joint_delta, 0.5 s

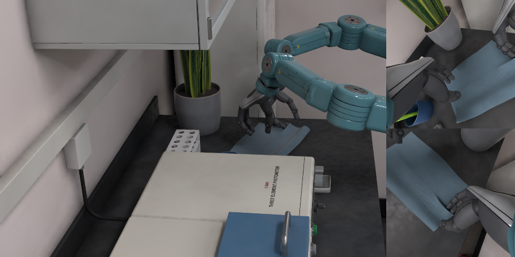R joints 125 29 -101 76 -69 84 -119, 597 -126 29, -61 29 -74, 74 -12 -66, 33, tips 15 21 124, 21 72 125, 4 68 124. L joints 128 17 -97 73 91 -71 42, 673 47 80, -19 0 -98, -94 28 18, 35, tips 15 -22 125, 21 -72 125, 4 -72 126. Torso joints 88. Camera 489 1709 872, 20 -88 -42, -98 -19 -6

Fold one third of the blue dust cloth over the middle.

R538504494538448483532505t500500500i500501500m500510502 L492501499492477526484500t500500500i500500500m500500500
